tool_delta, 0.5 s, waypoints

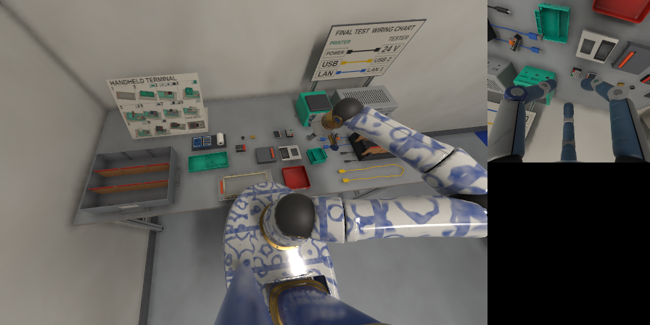R 298 582 447, 4 90 42, -98 -4 17, 44, tips 0 -30 147, 27 15 147, -26 15 147. Base. Head -7 63. Camera 786, 0 89 45, 100 0 0

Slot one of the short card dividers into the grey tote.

R473323518530497557500i500500500m500500500 B500500500 E500500
